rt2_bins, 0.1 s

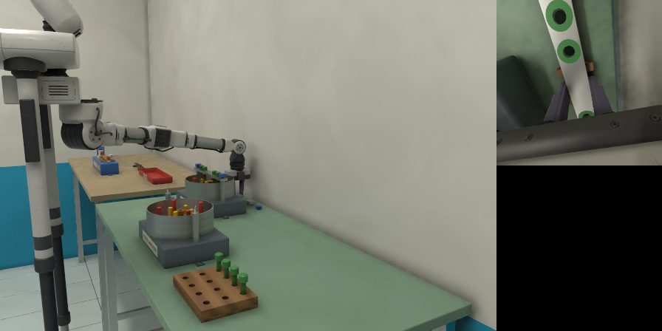R 872 284 841, 1 1 -100, 99 15 1, 30. Base. Camera 283 -1406 1290, 35 92 -17, 94 -35 1

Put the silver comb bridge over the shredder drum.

0 128 128 133 128 128 128 212 128 128 128
